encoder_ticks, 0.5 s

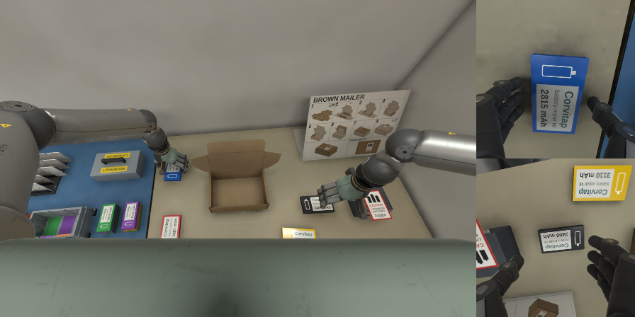R joints 85 73 -119 125 -62 -19 47, 337 -349 152, 0 0 -100, -1 100 0, 91, tips 0 -55 145, 23 54 146, 0 54 147, -23 54 146. L joints 74 36 -120 73 -49 -2 40, 531 296 25, 0 0 -100, 0 100 0, 90, tips 0 55 145, 23 -53 147, 0 -53 147, -23 -54 147. Torso joints 904. Base. Head 0 60. Camera 122 -1 814, 50 0 -87, 0 -100 0
3016,2878,698,3469,1340,1827,2583,91,0,-55,145,23,54,146,0,54,147,-23,54,146,2889,2457,687,2882,1493,2021,2508,90,0,55,145,23,-53,147,0,-53,147,-23,-54,147,904,0,0,2048,2049,2730

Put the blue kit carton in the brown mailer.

3016,2878,698,3469,1340,1827,2583,92,0,-56,145,23,54,146,0,54,147,-23,54,146,2881,2457,687,2876,1505,2022,2498,63,0,48,145,23,-35,147,0,-35,147,-23,-35,147,904,0,0,2048,2048,2730
